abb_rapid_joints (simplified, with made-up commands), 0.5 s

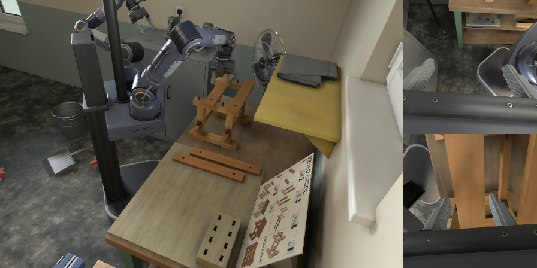R joints 21 26 46 99 -38 75 -12, 439 -176 278, 0 0 -100, 75 -66 0, 60. L joints -45 -66 -31 112 -31 99 -40, 190 382 376, 43 -44 -79, -71 -70 0, 110. Torso joints 564. Base. Camera -101 -1291 928, 30 72 -62, 94 -34 5
T_ROB_R: MoveAbsJ [21.4,25.8,45.6,99.0,-38.2,75.1,-11.9], v10, fine, tool0;
T_ROB_R: g_MoveTo 59.6;
T_ROB_L: MoveAbsJ [-45.0,-66.0,-31.1,111.5,-31.3,98.6,-39.5], v10, fine, tool0;
T_ROB_L: g_MoveTo 109.7;
Set_torso [564.2];
Set_base [0.0,0.0,0.0];

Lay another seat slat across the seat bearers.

T_ROB_R: MoveAbsJ [35.0,15.8,43.9,101.1,-32.3,73.3,-12.1], v200, fine, tool0;
T_ROB_R: g_MoveTo 62.6;
